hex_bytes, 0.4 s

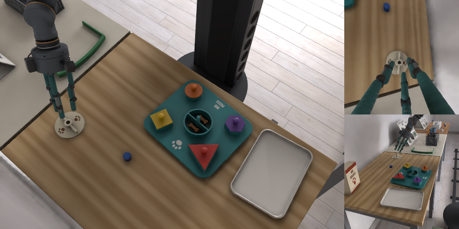R -356 924 517, 4 84 -53, 6 -54 -84, 44. Camera 996, -2 88 47, 100 2 0

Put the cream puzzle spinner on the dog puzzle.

8028039AA800800800A8D
